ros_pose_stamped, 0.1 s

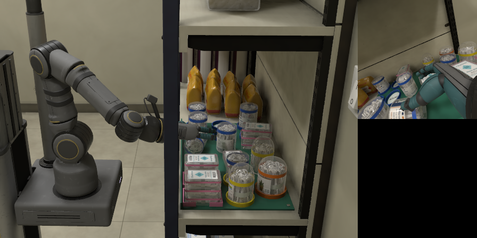R 433 -72 84, 43 83 -37, 89 -46 -1, 71, tips 13 -2 105, 17 81 105, 3 81 105. Base. Camera 399 -1247 631, -2 92 -40, 100 2 0
pose: {position: {x: 0.4335, y: -0.0724, z: 0.0845}, orientation: {x: -0.709, y: -0.428, z: -0.478, w: 0.294}}
gripper: {position: 0.0709}
thumb: {thumb_x: 0.0127, thumb_y: -0.0024, thumb_z: 0.1046}
index: {index_x: 0.0174, index_y: 0.0810, index_z: 0.1054}
middle: {middle_x: 0.0032, middle_y: 0.0812, middle_z: 0.1052}
base: {forward: 0.0000, left: 0.0000, turn_left: 0.000}

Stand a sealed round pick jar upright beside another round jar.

pose: {position: {x: 0.4209, y: -0.0529, z: 0.0759}, orientation: {x: -0.690, y: -0.439, z: -0.484, w: 0.311}}
gripper: {position: 0.0714}
thumb: {thumb_x: 0.0126, thumb_y: -0.0026, thumb_z: 0.1046}
index: {index_x: 0.0174, index_y: 0.0815, index_z: 0.1054}
middle: {middle_x: 0.0032, middle_y: 0.0810, middle_z: 0.1053}
base: {forward: 0.0000, left: -0.0001, turn_left: 0.000}
